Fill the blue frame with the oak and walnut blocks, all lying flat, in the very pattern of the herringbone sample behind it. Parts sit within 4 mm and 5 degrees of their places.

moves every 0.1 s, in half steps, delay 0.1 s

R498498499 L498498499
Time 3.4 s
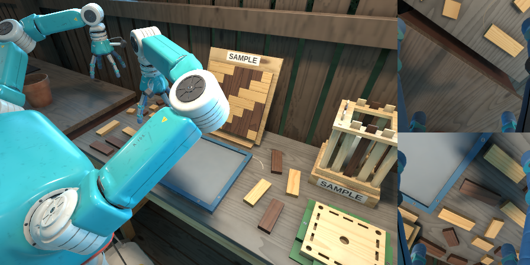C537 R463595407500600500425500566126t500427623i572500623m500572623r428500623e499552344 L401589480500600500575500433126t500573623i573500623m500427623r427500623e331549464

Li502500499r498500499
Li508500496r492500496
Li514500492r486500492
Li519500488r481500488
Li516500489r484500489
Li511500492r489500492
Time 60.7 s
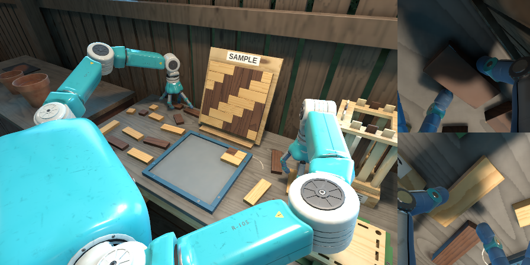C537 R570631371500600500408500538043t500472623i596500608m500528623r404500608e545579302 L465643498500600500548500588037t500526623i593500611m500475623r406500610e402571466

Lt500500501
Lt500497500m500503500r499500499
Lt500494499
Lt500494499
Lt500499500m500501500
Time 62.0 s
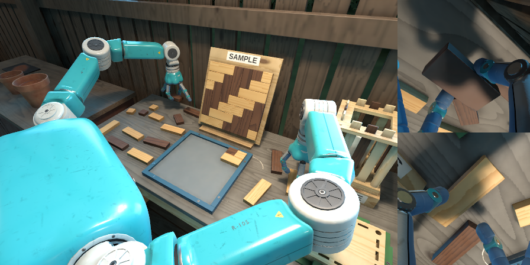C537 R570631371500600500408500538043t500472623i596500608m500528623r404500608e545579302 L467627493500600499564500577032t500522624i590500614m500477623r410500614e401566464

L528454427500534500500t500496498r499500499e509468484
L531478416500534500500
L532492412500536500500i499500501r498500498
L531496409500536500500
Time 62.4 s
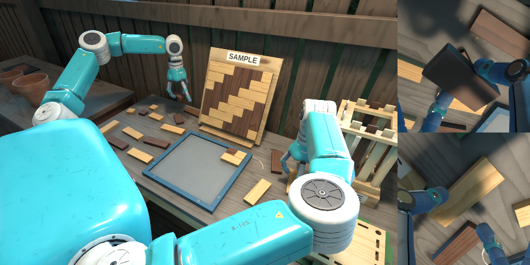C537 R570631371500600500408500538043t500472623i596500608m500528623r404500608e545579302 L474619475500600500584500554032t500522623i592500612m500477623r412500615e403559461

L531496406500534500500
L532498407500534500500i500500499
L532498407500536500500
L536496410498536499500e541488480
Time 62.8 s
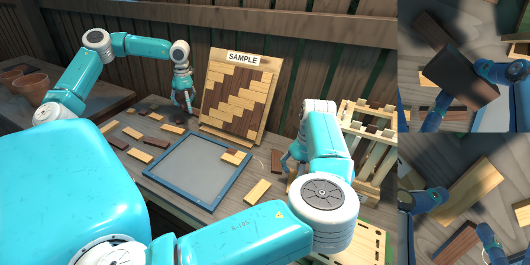C537 R570631371500600500408500538043t500472623i596500608m500528623r404500608e545579302 L482619454500600500595500530032t500522623i590500614m500477623r413500616e410557458

L538496409498536499500
L540498410500538500500
L544498416500538500500
L548496419500536500500
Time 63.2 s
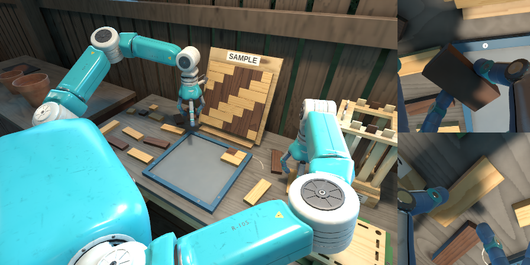C537 R570631371500600500408500538043t500472623i596500608m500528623r404500608e545579302 L490619437500600500600500505032t500522623i588500615m500477623r413500616e418556454

L551498419500536500500
L552512424498536499500
L552526431498538499500e562518461
L548542443501538498500
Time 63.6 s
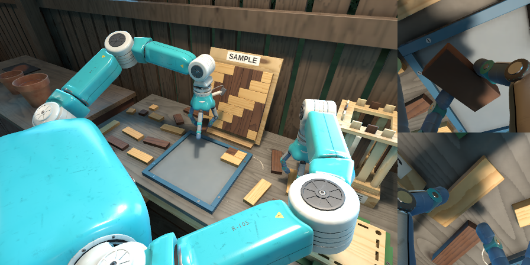C537 R570631371500600500408500538043t500472623i596500608m500528623r404500608e545579302 L502621420500600499597500477032t500522623i588500615m500477623r413500616e432557446

L542552452501538498500
L530548465500538500500
L520534480500534500500
L510516490498520499500
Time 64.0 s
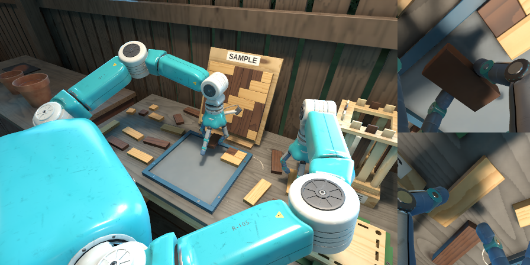C537 R571632371500600500408500538043t500472623i596500608m500528623r404500608e545579302 L510632411500600500587500450032t500522623i588500615m500477623r413500616e444564439

hold
L498498499
L498498499501500498500
hold
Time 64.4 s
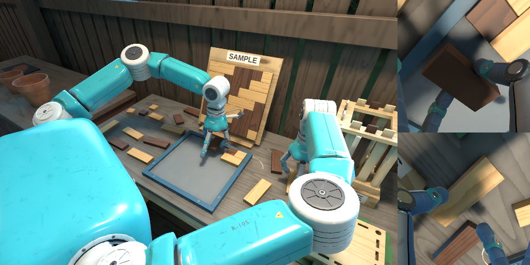C537 R570631371500600500408500538043t500472623i596500608m500528623r404500608e545579302 L511633410500600499583499445032t500522623i588500615m500477623r413500616e445566439

hold
L498514499
L500528497
L500528500499500502500
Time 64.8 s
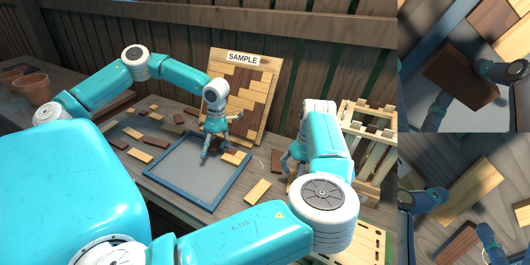C537 R570631371500600500408500538043t500472623i596500608m500528623r404500608e545579302 L511636410501600500583499445032t500522623i588500615m500477623r413500616e446567439

L503516502
L500508503
L499506502t500498499i503500498m500504499r497500497
Lt500499500i501500499m500501500r499500499
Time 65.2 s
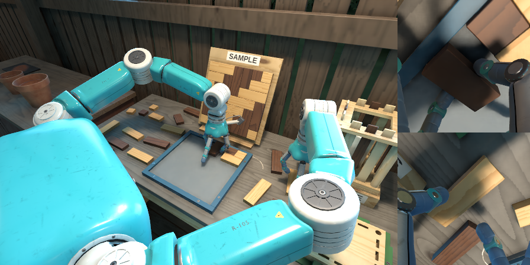C537 R570631371500600500408500538043t500472623i596500608m500528623r404500608e545579302 L512640410500600499583500445032t500522623i588500615m500477623r413500616e447570439

Lt500501500i501500500m500499500r499500500
Lt500502500m500498500
Lt500503500i499500501m500497500
Lt500504500i499500501m500496500
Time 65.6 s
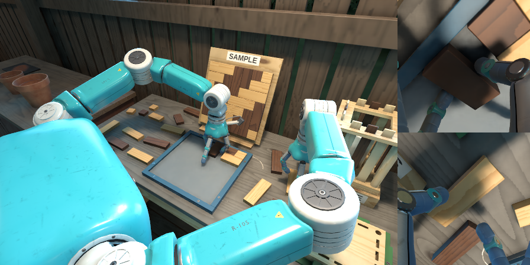C537 R570631371500600500408500538043t500472623i596500608m500528623r404500608e545579302 L512640410500600499583500445035t500524623i588500615m500475623r413500616e447570439

Lt500504500i503500498m500497500r497500498
Li505500496r494500496
Li507500494r494500495
Li506500495r495500496
L498496499500500497500i506500495
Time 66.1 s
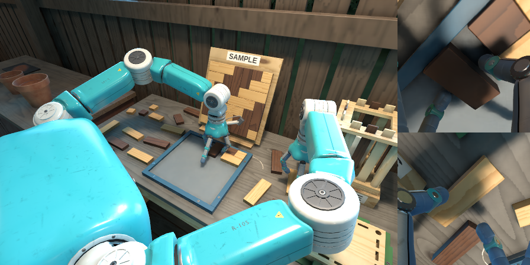C537 R570631371500600500408500538043t500472623i596500608m500528623r404500608e545579302 L512640410500600499583500445042t500528623i590500614m500472623r408500613e447570439

L498492499494500488500
R498500499 L496486499487500481500r497500497
R496518505 L497486498484500478500
R499536509 L504488495485500479500
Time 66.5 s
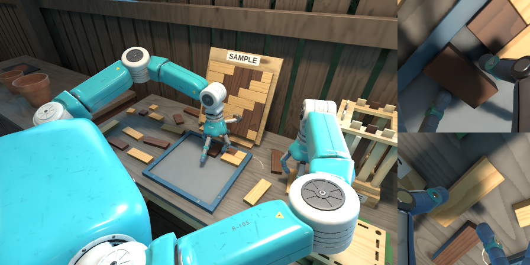C537 R570632371500600500408500538043t500472623i596500608m500528623r404500608e545579302 L512639410508600494583490445043t500528623i595500609m500472623r405500610e443570443

R500538507 L515494489492500487500r497500497
R498530503t500504500m500496500 L522496484r498500498
R498526499m500495500 L521496485
R500520497t500504500m500495500 L513496489
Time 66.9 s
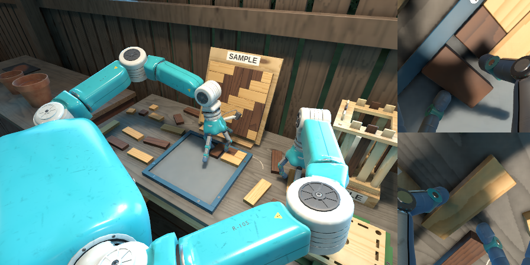C537 R570640372500600500408500538042t500472623i596500608m500527623r404500608e546584303 L515638408518598488582478446043t500528623i596500609m500472623r406500611e441571446

R498510499t500504500m500495500 Lr498500498
Rt500504500m500495500
Rt500501500m500498500 Lr498500498
Rt500502499i497500502m500496498r502500502
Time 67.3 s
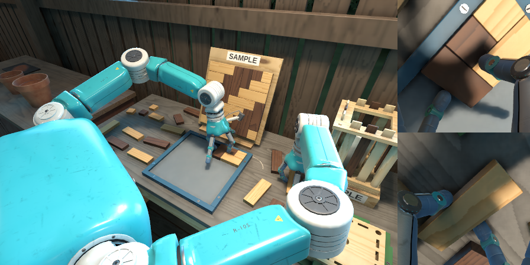C537 R570643372500600500408500538033t500476623i596500608m500523624r404500608e546585303 L517638407518598488582478446043t500528623i596500609m500471623r408500612e443571444

R498494499i496500504 L500496500r498500498
R498478499t500505499i495500504m500494498r503500503 L497484500505500506500r498500498
R496462499500496500500i496500503r504500503 L490472503508498513500r498500498
R487460501500484500500i496500503r505500504 L474470508506484512500
R476464505500472500500i497500502r505500504 L459474520503470507500e473464510
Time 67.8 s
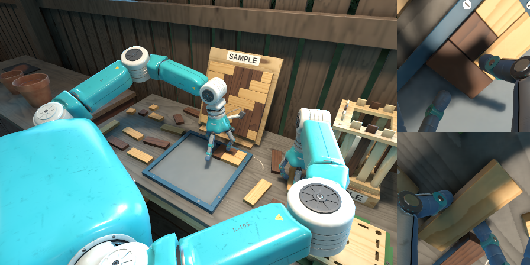C537 R570638372500600500407500536032t500477624i591500613m500522623r407500611e546584303 L515634408512599492584485447043t500528623i596500609m500472623r410500614e444569442

R461464509500466500500 L443480538500466503500r496500497
R449466513500464500500e494476501 L434484554500466503500
R442476515500464500500 L432492564500466503500
R438488517500464500500 L433496565499468504500r497500497
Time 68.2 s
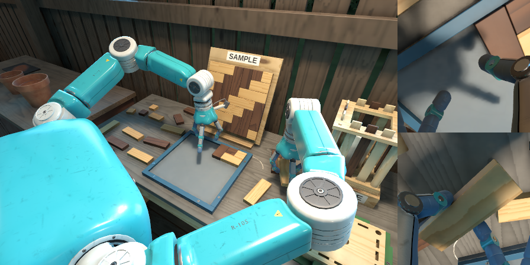C537 R559631375500600500400500507032t500477624i589500614m500523624r411500614e545578303 L501631420511599496596488474043t500528623i596500609m500472623r407500611e430562450

R437494516500464500500 L438496566499470504500r497500497
R434496516500464500500 L438498569499470504500r497500497
R437496516500464500500 L437498570500470503500r498500498
R437498516500464500500 L440498570500470503500e434494524
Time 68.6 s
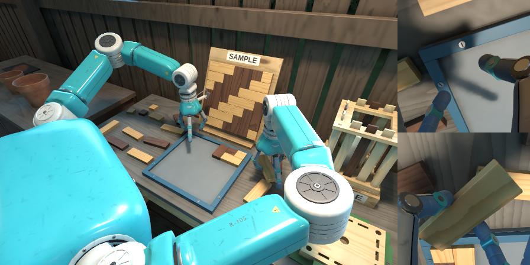C537 R547631378500600500402500483032t500477624i589500614m500523624r411500615e544578305 L489631433509600497599491494043t500528623i596500609m500472623r407500612e419561456

R437498516500464500500 L441498571498472503500e436498520
R437496516500466500500 L443496572498472503500r498500498e437504519
R437498516499466502500 L445498576499470504500r496500496e439506516
R437498516499464502500 L448496576499472502500e445506512
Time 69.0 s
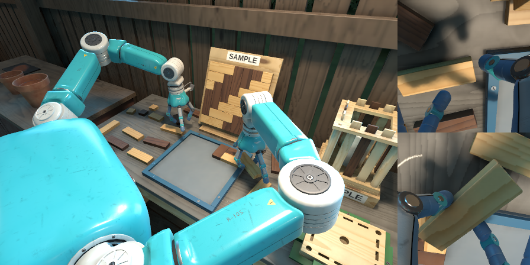C537 R533631382500600500410500457032t500477624i589500614m500523624r411500615e543578309 L476631449507600498598493516043t500528623i596500609m500472623r409500613e404561461

R437500516500464500500 L451496578499472502500
R437502516503466500500 L453498579498472503500
R439506516502464501500 L460498582498472503500
R443508513500464500500 L471496585499472502500
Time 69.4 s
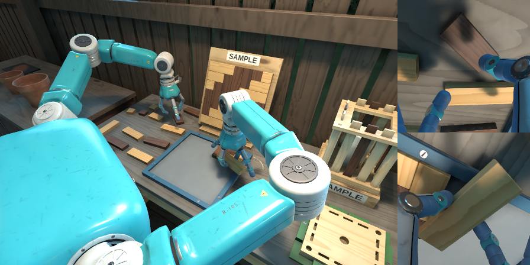C537 R519632386500600501425501434032t500477624i589500614m500523624r411500615e540578315 L465631467506600497593495537043t500528623i596500609m500472623r408500612e392563464

R456506510500464500500 L495496583499472502500
R468502507500468500500 L521498574499472502500
R485500504500480500500 L557498544499474502500
R494498501 L581500511499474502500e591504489
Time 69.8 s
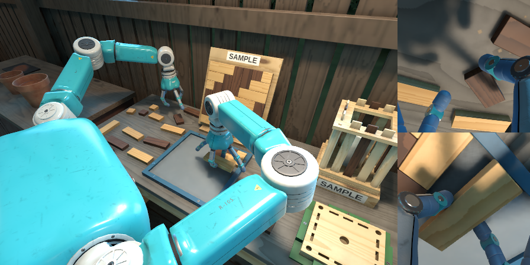C537 R511633388500600500444500417032t500477624i589500614m500523624r411500615e538580320 L467631484505600497582497556043t500528623i596500609m500472623r408500612e393566465

L584506489499472502500
L577512479499472502500
L558516481499474502500
L541512485498476499500
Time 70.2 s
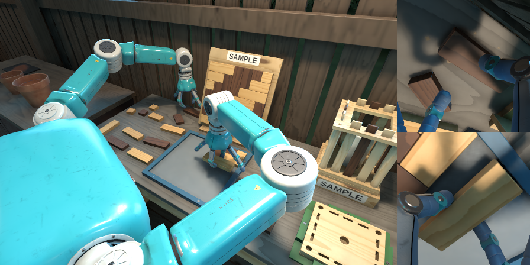C537 R511633388500600500445500417032t500477624i589500614m500523624r411500615e538580320 L484634482504600496569500572043t500528623i596500609m500472623r408500612e412568462

L520504490498484499500
L505498496
hold
hold
R500514497e502502501
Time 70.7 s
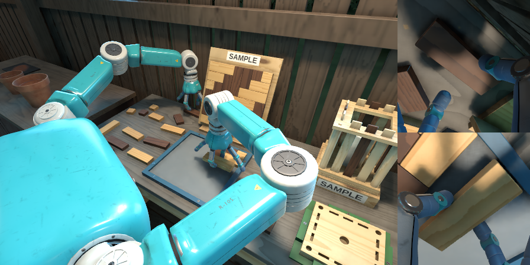C537 R511633388500600500445500417032t500477624i589500614m500523624r411500615e538580320 L489635481504600496562500578043t500528623i596500609m500472623r408500612e418569460

R498530496
R501528496499500502500
R504516495
R502510497500500500500
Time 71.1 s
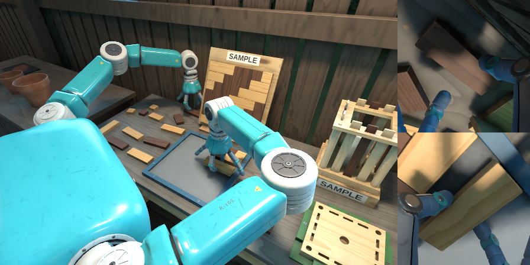C537 R511638387500600500445500417032t500477624i589500614m500523624r411500615e539582320 L489635481505600496562500578043t500528623i596500609m500472623r408500612e418569461

R500506497t500503499m500496499
Rt500501500m500499500
Rt500499500m500501500
Rt500498500m500502500
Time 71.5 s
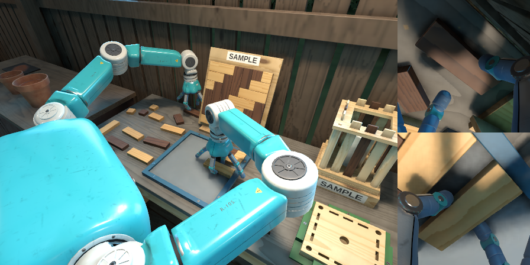C537 R511640387499600500445500417033t500477624i589500614m500523624r411500615e539583319 L488635481505600496562500578043t500528623i596500609m500472623r408500612e418569461

Rt500496500m500503500
Rt500495500m500504500
Ri504500497r496500497
Rt500498499i506500496m500503499r495500496
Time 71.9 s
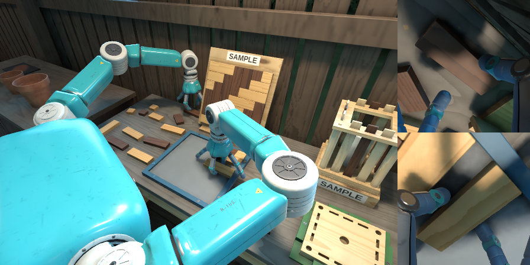C537 R511640387500600500445500417041t500472624i589500614m500526624r411500614e539583319 L488635481505600496562500578043t500528623i596500609m500472623r408500612e418569461

Ri506500495r494500495
hold
R498496499501500498500i502500498r497500497
R497492498510500493500i502500498
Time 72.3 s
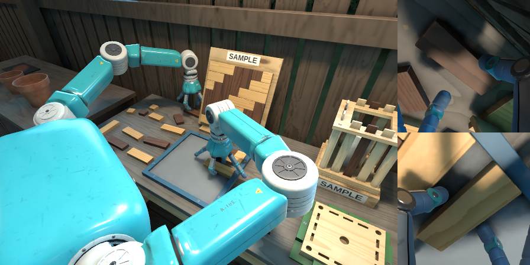C537 R511640387500600500445500417044t500471623i593500612m500529623r405500610e539583319 L488635481505600496562500578043t500528623i596500609m500472623r408500612e418569461

R497486498521500485500i502500498
R498486499523500485500i502500498
R502490504521500488500 L498500499
R511494515513500492500i502500498 L497520500502502501500
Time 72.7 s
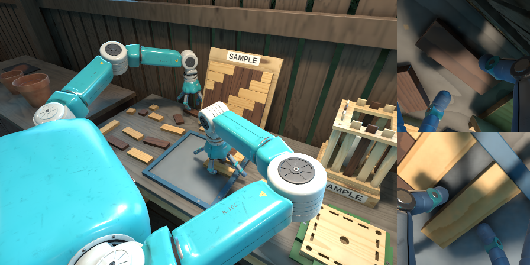C537 R511638387509599514446517418044t500471623i592500612m500529623r404500609e540581316 L488635481505600496562500578043t500528623i596500609m500472623r408500612e418569461

R518496523i504500496 L497538500t500495500m500505500
R515498521m500499500 L497536500t500494500m500506500
R509498511 L498524499
R502496504 L498510499501500498500t500494500m500506500
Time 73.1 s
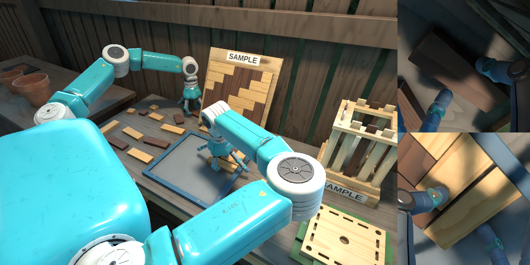C537 R515638392511598518446521419044t500471623i592500612m500529623r404500608e540581317 L488643481504600497563500578034t500523624i596500609m500476624r408500612e418573461

Lt500499499m500501499
Lt500497499i499500501m500505498r497500497
Lt500497498i498500502r498500499
Lt500496499i497500503m500506498r499500499
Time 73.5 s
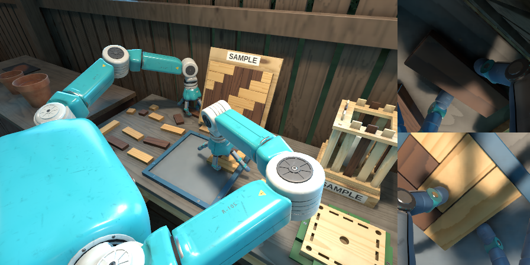C537 R515638392511598518446521419044t500471623i592500612m500529623r404500608e540581317 L488643481504600497563500578032t500523623i596500609m500477623r408500612e418573461

hold
R497490498496500502500 L498486499i497500502r501500500
R496478495490500507500m500498500 L500470497r503500502
R498474489489508509500m500499500 L492456501500506500500i498500501r504500503
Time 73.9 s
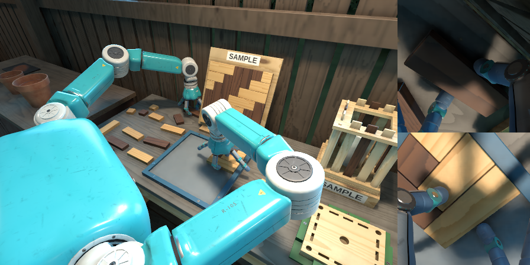C537 R515637392510598515446518418044t500471623i592500612m500529623r404500608e540581317 L488642481504600497563500578032t500522623i592500612m500477623r408500612e418573461

R506476482492524504500 L475454507500518500500i497500502
R515478472496536502500e504482484 L453460508500526500500
R521480464499538502500e511478468 L428466507502530501500
R526484457499538502500 L421474490502530501500
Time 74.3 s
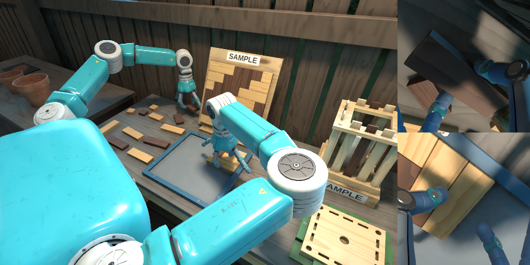C537 R517632387508599509430512430043t500471623i592500612m500528623r404500608e540578316 L481633482504600497573500568032t500522624i589500614m500477623r411500615e412569462

R526490454498538503500 L426486462502532501500
R528494454498538503500 L447496437500534500500
R528496454499538502500 L472498419500534500500e469480495
R527498455499536502500 L498496410502534501500e499480492
